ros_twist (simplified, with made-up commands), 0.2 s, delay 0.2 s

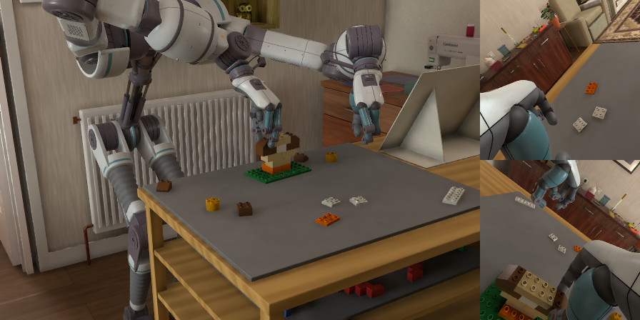R 646 17 114, 1 -1 -100, 100 -3 1, 16, tips 21 33 153, 23 83 155, 9 56 78. L 876 140 140, -1 0 -100, -84 54 0, 30, tips 24 -23 135, 24 -93 137, 9 -55 93. Base. Camera 1788 -888 546, -77 55 -32, 59 81 -2

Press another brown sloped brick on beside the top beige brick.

right_twist: {linear: {x: -0.002, y: 0.000, z: 0.058}, angular: {x: 0.00, y: 0.00, z: 0.00}}
right_gripper: {position: 0.022}
right_thumb: {thumb_x: 0.000, thumb_y: -0.027, thumb_z: 0.001}
right_index: {index_x: -0.005, index_y: 0.030, index_z: 0.004}
right_middle: {middle_x: 0.000, middle_y: -0.005, middle_z: 0.025}
left_twist: {linear: {x: 0.085, y: -0.185, z: -0.080}, angular: {x: -0.03, y: -0.03, z: -0.84}}
left_gripper: {position: 0.030}
left_thumb: {thumb_x: 0.000, thumb_y: 0.000, thumb_z: 0.000}
left_index: {index_x: 0.000, index_y: 0.000, index_z: 0.000}
left_middle: {middle_x: 0.000, middle_y: 0.000, middle_z: 0.000}
cmd_vel: {linear: {x: 0.000, y: 0.000}, angular: {z: 0.00}}
